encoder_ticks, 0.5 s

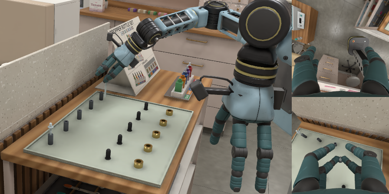R joints 112 67 -118 108 -117 52 -34, 593 -325 1032, 65 -4 -76, -6 -100 0, 23, tips 19 -20 131, 19 20 131, -19 10 132, -19 -10 132. L joints 162 85 -133 112 -74 115 -62, 357 404 1162, 0 0 -100, 0 -100 0, 112, tips 19 66 131, 19 -66 131, -19 -66 131, -19 66 131. Torso joints 725. Base. Camera 564 903 1459, -10 -92 -38, -99 6 10
3326,2815,700,3278,714,2643,1656,23,19,-20,131,19,20,131,-19,10,132,-19,-10,132,3896,3019,531,3321,1208,3355,1343,112,19,66,131,19,-66,131,-19,-66,131,-19,66,131,725,0,0,2048

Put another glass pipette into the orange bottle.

3382,3184,743,3459,721,2749,1468,23,19,-20,131,19,20,131,-19,1,129,-19,0,128,3895,3018,530,3320,1207,3354,1343,112,19,66,131,19,-66,131,-19,-66,131,-19,66,131,725,0,0,2048
